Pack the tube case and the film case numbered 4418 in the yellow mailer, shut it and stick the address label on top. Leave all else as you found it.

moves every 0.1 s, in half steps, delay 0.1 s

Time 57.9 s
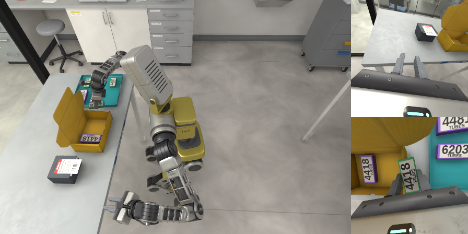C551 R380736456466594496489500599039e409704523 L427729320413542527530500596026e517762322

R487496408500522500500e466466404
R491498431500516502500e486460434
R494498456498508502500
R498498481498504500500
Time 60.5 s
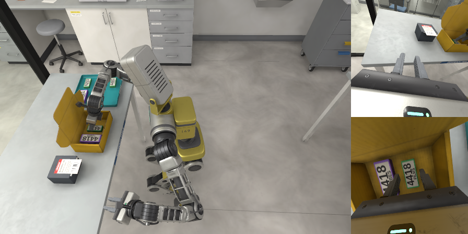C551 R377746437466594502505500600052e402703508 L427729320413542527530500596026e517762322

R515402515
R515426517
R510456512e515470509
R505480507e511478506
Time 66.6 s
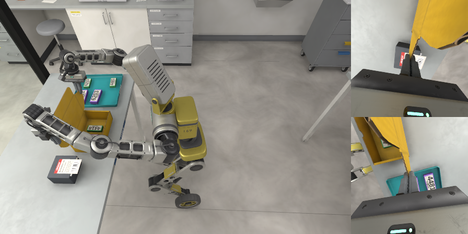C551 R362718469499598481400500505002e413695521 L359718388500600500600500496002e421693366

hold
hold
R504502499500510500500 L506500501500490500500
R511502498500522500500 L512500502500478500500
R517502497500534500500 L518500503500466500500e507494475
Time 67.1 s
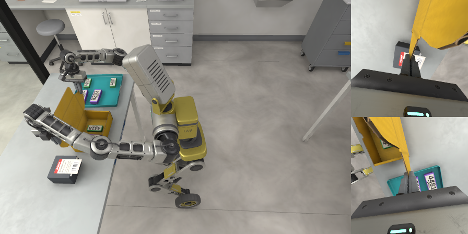C551 R363718469497598481401500513002e414695523 L360718388499600500600501504002e421694364

R522502494500544500500 L522500504500456498500e514484472
R522500492500548498500 L523500507500450498500e515482474
R522500490500548498500 L525500509500450498500e514482478
R521500488500550500500 L522500510500450500500e514482482
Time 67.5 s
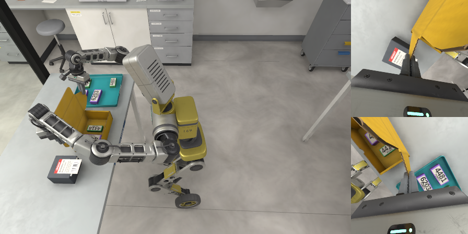C551 R368718468491598483411500545002e417694526 L365718389500600500593500538002e424690358

R519500485500550500500 L522500512500450500500e511486486
R518500483500550498500 L519500516500450500500
R518500483500550498500 L519500516500450500500
R516502481500550500500 L517500518502450500500
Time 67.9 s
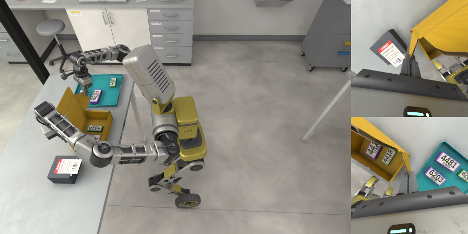C551 R372718465485598487434500575002e418692527 L369718392500600500572501569002e426688355

R516502479500550502500e504478491 L517500520502450502500
R514502478500550502500 L516502522502450502500
R514504478499548504500 L516502522501450504500
R515506476498548508500 L516504522502450509500e513490486
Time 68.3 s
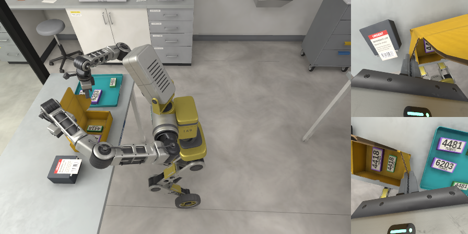C551 R375718460479598493466499594002e419688525 L373719396497600500542501591002e427687353

R517508477498548512500 L516506522504452511500e516488483
R519510477497546516500 L519510520507454518500e520490473
R520514480496542522500 L521514518508458524500e523490466
R526522483494534529500 L526520515508466532500e525498454
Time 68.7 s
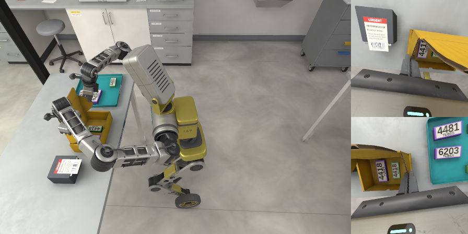C551 R379720456465594501499499600002e420684522 L377721401484599501509501600002e432684347

R527528487495526538500 L526526511507474538500e527506446
R528536491497514544500 L527532505506484544500e531508445
R527538497499506545500 L526536501503494545500e532506449
R524532501501502537500 L523530498501500537500
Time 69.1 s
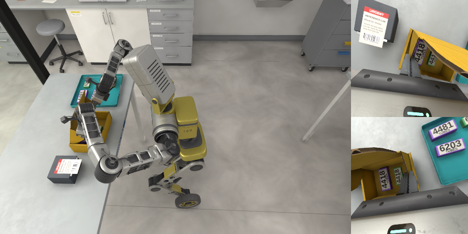C551 R385727454437577504511503599002e422682523 L383728402453588502498497600002e438686336

R516524501501500525500 L516522499501500525500
R508514500 L508512500502500513500
R502506500500500502500
L500500500
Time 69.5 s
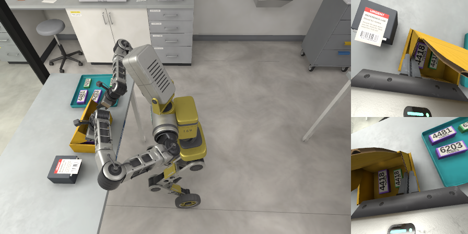C551 R387730454428569504510504599002e422682522 L385731402443582503499496600002e440687332

hold
L500500500500500500522
hold
hold
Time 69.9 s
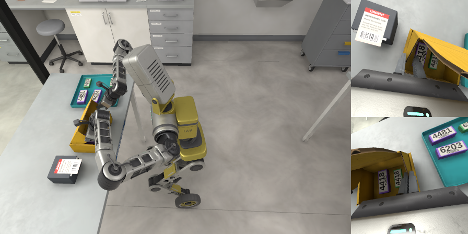C551 R388730454428569504510504599002e422682523 L385731402442582502499496600024e440687332

hold
L502498500
L509488498498502500500
L519472498496506499512
L533452500492516500500
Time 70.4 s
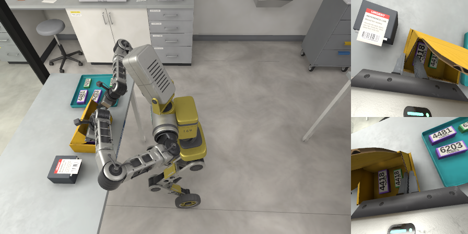C551 R388730454428569504510504599002e422682523 L388727402443582503502498600036e442686332

L542438504487526502500
L538438512483536503500
L530448522481544504500e518480503
L525454529480548506500
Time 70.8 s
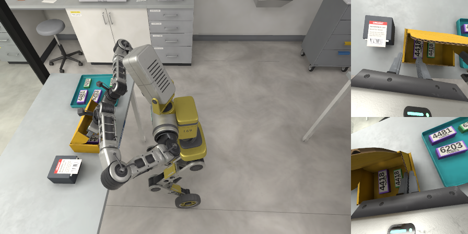C551 R388730454428569504510504599002e422682523 L395715404442581508526509596036e446681331

L521456531480548506500
L516460532480548506500
L512464535482548509500
L507468538484548511500
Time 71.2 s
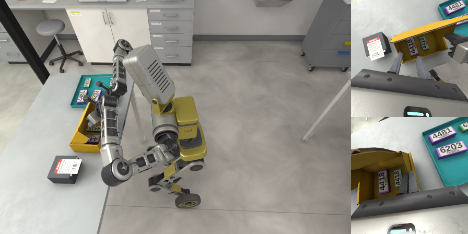C551 R388730454428569504510504599002e422682523 L399705412442579519561526575036e446679333

L502470541483550513500
L497472544483550513500e489496514
L495476544485548515500
L495478546487548516500
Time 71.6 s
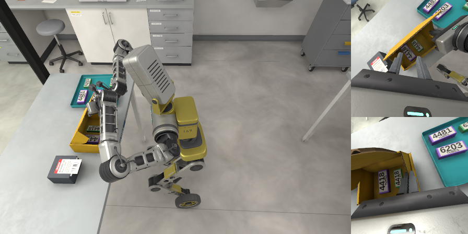C551 R388730454428569504510504599002e422682523 L399700421443577530578539549036e444679336

L493478547487548516500
L493478547487548516500
L491480547487548516500
L487488546487544514500
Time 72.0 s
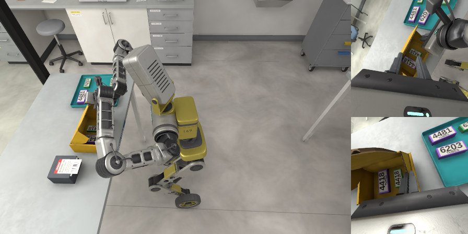C551 R388730454428569504510504599002e422682523 L398695431447574542584552514036e438681341

L481502543489536512500e477506526
L475520536495522507500
L470532527
L470532519
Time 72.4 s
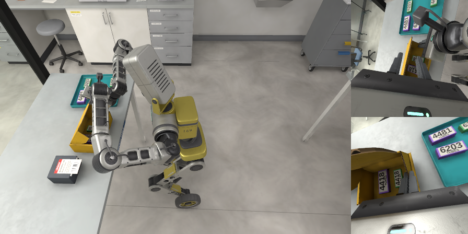C551 R388730454428569504510504599002e422682523 L393699439451573548582557496036e433683346

L477526514500500502464
L488514508
hold
L500500500
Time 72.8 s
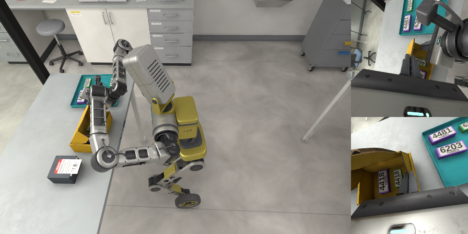C551 R388730454428569504510504599002e422682523 L390702441451573547582557496002e431684347

hold
hold
R500502500500500500522
hold
hold
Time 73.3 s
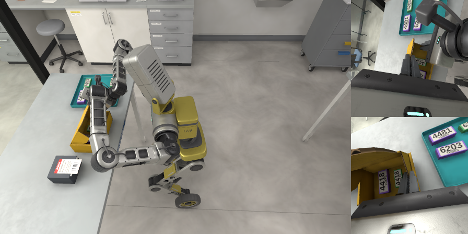C551 R388730454428569504510504599024e422682522 L389702441451573547582558496002e431684347

hold
R504492501
R512480502502498500500
R523466507501494496500
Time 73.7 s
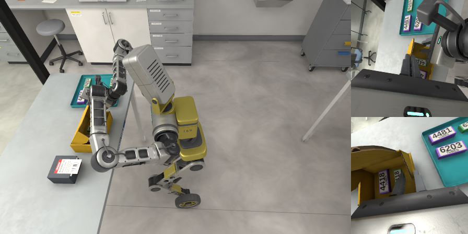C551 R389728454428569504509503600024e423681523 L389702441451573547582558496002e431684347

R529452516498488491500
R523456529491486484500 L502504500501500504500
R506474540478486475500 L508506500501500515500
R493488546472486468500 L512512500501498525500
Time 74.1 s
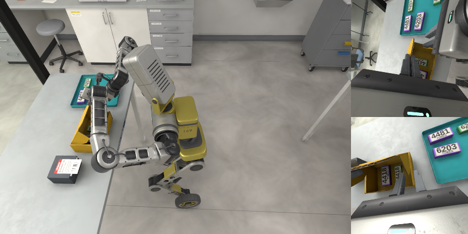C551 R393720459437577492500511599024e430686536 L390703440447570548578562496002e432684346

R485492544470484466500 L515516499501498535500
R475496532474478468522 L516520499502500541500
R463500521477472473500 L516522499502500543500e513498484
R454504507480466478500e500528510 L515522499502500543500
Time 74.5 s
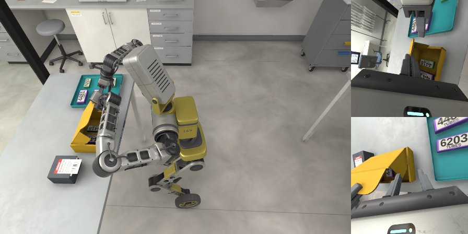C551 R388719467460585467490532594046e436699547 L394707440429551548558582498002e435684342

R444508495483462482500e481514492 L515520499502500543500
R439510488485458485500 L513522498502500543500
R438512486485458485500 L510522500502502543500
R440512484487458485500 L510522502501502545500
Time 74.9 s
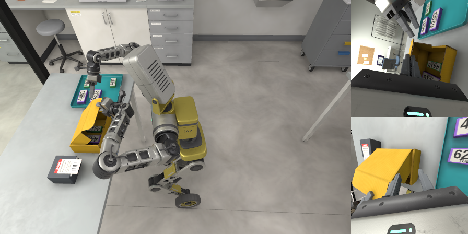C551 R375721465485584447468546583046e429702543 L397711440417526548529596499002e433687343

R441512480486458487500 L510522502501500545500
R445516467486462487540 L508522502501500545500
R454524444488468489540 L506520501501500545500
R470532423493478495540 L504520501501500545500
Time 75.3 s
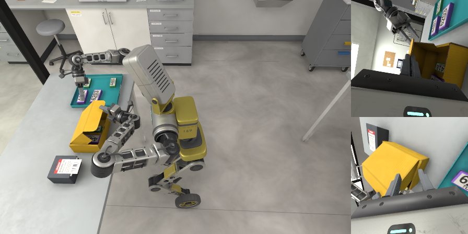C551 R363726455512578438451559564046e415704529 L399717440413494548493600500002e426695348

R489536410496490497540 L504522501502500543500e471534531
R502534419498498500540 L502522500502502543500e477532532
R510534441500502502530 L502520500501502545500e479540526
R513534464 L500518500502500541500e480554517
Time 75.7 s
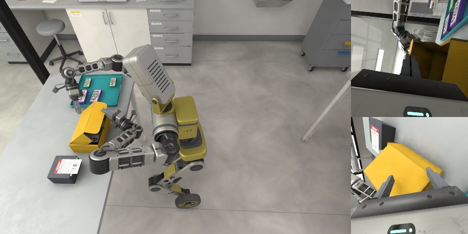C551 R363732441514577438449560562094e409706521 L399722440418469549465594501002e420703355

R515530485500500500500 L500516500502500533500e487558504
R511520498 L498518502502500513530e493544495
R506512501 L491524502499500485500
L489528502497500463525
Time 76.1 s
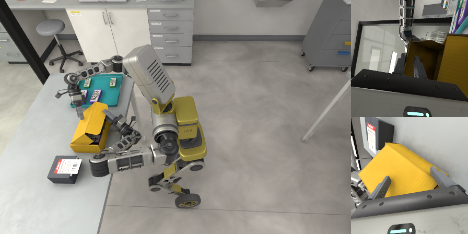C551 R365737439513577438449559562105e409708522 L398727440420465549460592501046e419712355

L494530499498500449500
L500524498497500440504e512486478
R502504498 L502520498496500436500e515470476
L504516499497500434504e518464473
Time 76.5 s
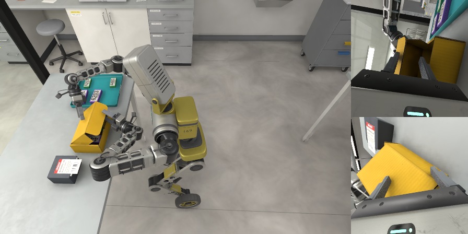C551 R365737439513577438449559562105e409708522 L399731440413497549497600500053e421710350

R502506500 L506514499497498432500e518464473
L504514499499498435500e519466475
R502508500 L502512500497500440500
R502510498 L500512500497500451500
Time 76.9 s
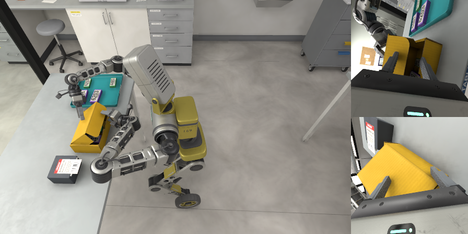C551 R365738439513577438449559562105e409708522 L400733440421537549542591498057e425702344

R504510499 L498512500499500461500
R504512499 L496514499499500473500
R504514501 L494518499500500482500
R504518501 L494522501
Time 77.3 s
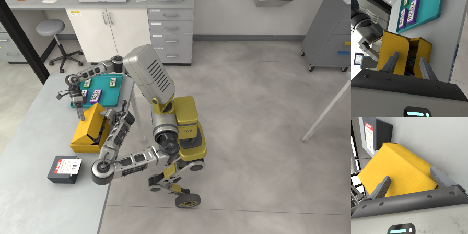C551 R365739439513577437449559562105e410709522 L400736440431553549560580497056e426702342

R504522499 L494522499499498496500
R504524499 L500522500
R504526499 L502522500
R504528499 L504524499500500498500
